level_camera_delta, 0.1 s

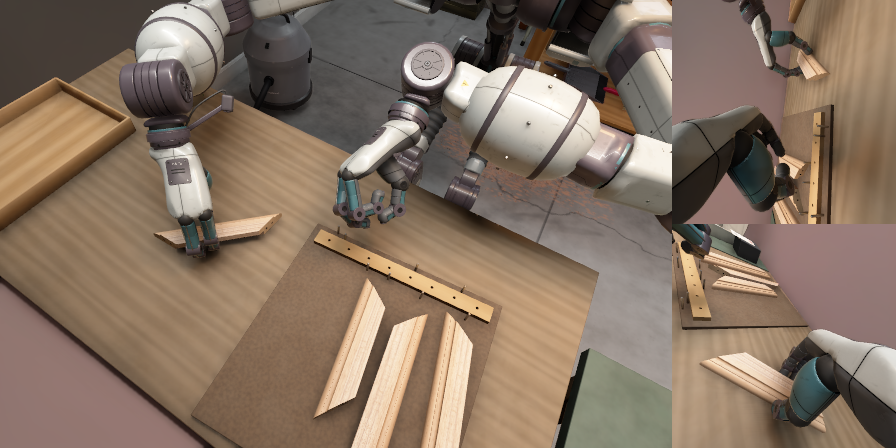R -213 615 399, 1 100 -3, 21 -3 -98, 38, tips 21 28 153, 30 86 155, 6 86 155. L 86 546 369, 19 71 -68, 92 12 38, 4, tips 24 -41 133, 27 -76 136, 9 -54 93. Base. Camera 640, 3 83 56, 100 -3 0

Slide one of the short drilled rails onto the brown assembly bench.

R499507500499500500484t500507499i500493499m500496499 L465506521499486499501t500500500i500499500m500500500 B500500500
